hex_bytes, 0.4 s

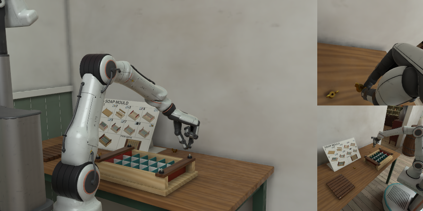R 128 442 1556, 8 99 6, 96 -10 27, 0, tips 21 56 176, 23 75 178, 9 63 89, -15 61 80, -31 60 72. Base. Camera 558, 0 16 99, 100 2 0

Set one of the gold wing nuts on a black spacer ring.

3F173C65C7FB82486FFFF80081D7F48067ED7FA800800800800800800800800800800800800
